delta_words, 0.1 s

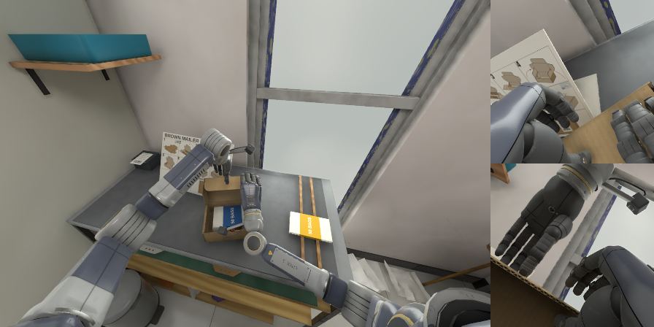R -4 464 473, -9 30 95, -3 -95 30, 34, tips 15 20 124, 20 71 126, 4 67 125, -13 66 121, -28 70 110. L -75 460 496, 1 100 -9, 8 -9 -99, 39, tips 16 -20 125, 21 -73 125, 4 -74 125, -13 -74 122, -28 -76 109. Base. Camera 1510, 0 62 79, 100 0 0

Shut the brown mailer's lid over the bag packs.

R down 1 tipaway 0 close 3t500503500i500500500m499502500r500504500l500502500 L down 2 tipaway 0 close 3t502497500i500500500m500500500r500500500l500500500 B500500500
